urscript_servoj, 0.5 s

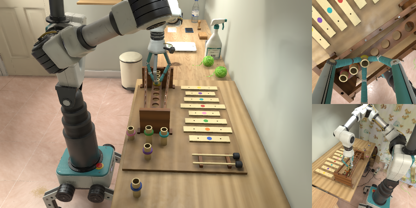R joints 127 16 -114 109 -67 70 60, 411 46 121, 0 -2 -100, -93 -36 0, 22, tips 0 -15 199, 16 10 200, -15 10 200. Torso joints 251. Base. Camera 433 -977 699, -2 82 -57, 100 3 0
servoj([2.2199, 0.2871, -1.9942, 1.8993, -1.1634, 1.2130, 1.0547])
rq_move(222)
set_thumb([0.000, -0.015, 0.199])
set_index([0.016, 0.010, 0.200])
set_middle([-0.015, 0.010, 0.200])
set_torso([0.251])
set_base([0.000, 0.000, 0.0000])

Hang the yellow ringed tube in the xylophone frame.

servoj([2.2991, 0.4689, -1.9601, 1.9834, -1.1186, 1.3089, 0.9740])
rq_move(205)
set_thumb([0.000, -0.023, 0.199])
set_index([0.020, 0.012, 0.199])
set_middle([-0.020, 0.012, 0.199])
set_base([0.000, 0.000, -0.0001])
